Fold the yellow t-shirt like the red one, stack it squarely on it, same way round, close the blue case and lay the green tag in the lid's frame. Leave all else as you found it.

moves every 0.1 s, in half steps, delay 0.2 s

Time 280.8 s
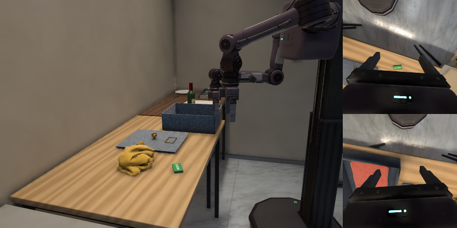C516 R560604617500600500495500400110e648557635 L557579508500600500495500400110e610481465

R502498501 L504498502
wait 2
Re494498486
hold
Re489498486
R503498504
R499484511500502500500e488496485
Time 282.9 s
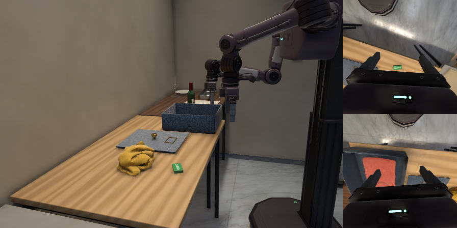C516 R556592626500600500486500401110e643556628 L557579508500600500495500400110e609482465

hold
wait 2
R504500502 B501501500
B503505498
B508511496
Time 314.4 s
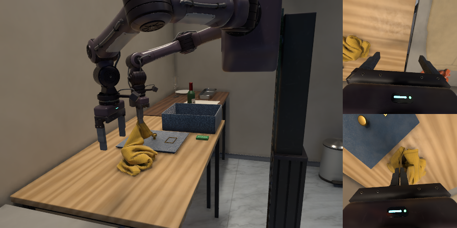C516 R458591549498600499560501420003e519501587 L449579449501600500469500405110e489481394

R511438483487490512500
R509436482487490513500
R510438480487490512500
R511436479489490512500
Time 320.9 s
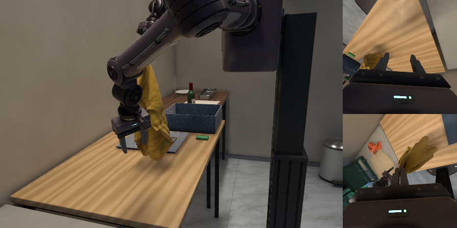C516 R469515523469587461554550568003e537465607 L466585451497592540413518454059e513486375

R504496502512468517500 L517500506512510506500
R505496503512468515500 L519502507514508507500
R504496502512466515500 L521502508514508507500
R502498501511466514500 L519500507514506507500
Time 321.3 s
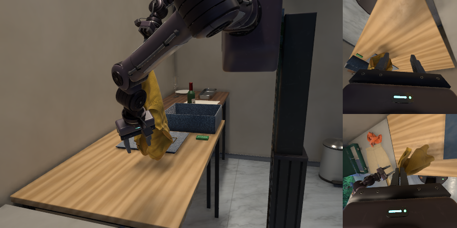C516 R470515523469586461529548583003e538464607 L470586452497587549409517463059e518486373

R504500502511468514500 L518500509514506507500
R504498502512468515500e503488499 L519500512512508506500
R504498502512468515500 L521500513512508506500
R504498502511468514500 L521500511514506507500
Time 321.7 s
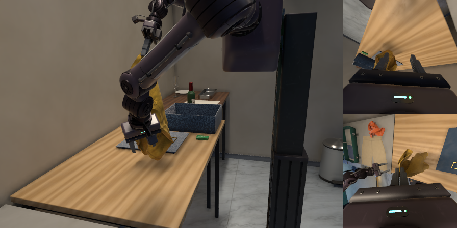C516 R470515523469587461502542591003e539462607 L473586454496582558406516470059e522486371

R504500502511470514500 L521500511514506507500
R504498502511470514500e496504498 L519500512512506508500
R504498502511470514500 L519500512512506508500
R504498502511470514500 L521500513512506506500
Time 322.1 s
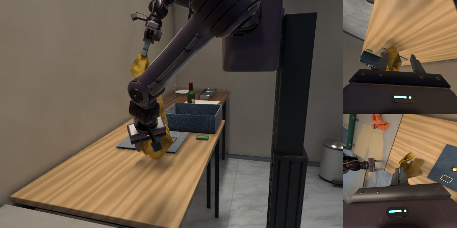C516 R470515523469587461476533591003e539461607 L477587457494575566404513476059e524486370

R504498502511470514500 L521498513512506506500
R504498502509472513500 L520498514512506506500
R504498502510472512500 L520498514512506506500
R504498502510472512500 L521500513511506505500
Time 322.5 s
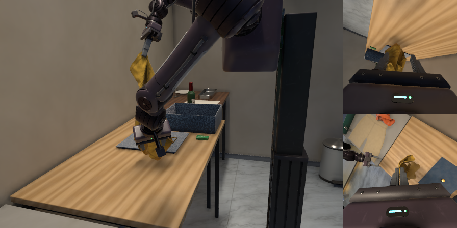C516 R470515523469586460453522585003e539461607 L481587459494568573402511482059e525486370

R504498502510474512500 L519500512511506505500
R504498502509474513500 L519500512510506507500
R504498500509474513500 L519498512511506505500
R504498502508476511500 L518498514511504505500
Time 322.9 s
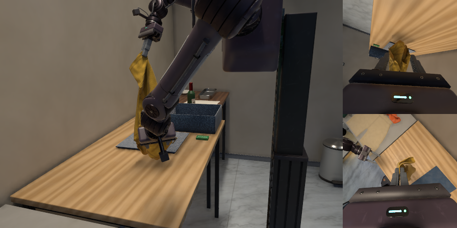C516 R469515523469586460434511575003e540460607 L485587462495562578401507487059e525486370

R504498502508478511500 L518500514509504505500
R504498502508478511500 L519500512509504505500
R504498502508478511500 L517498511509504505500
R504498502507478508500 L517498511509504505500
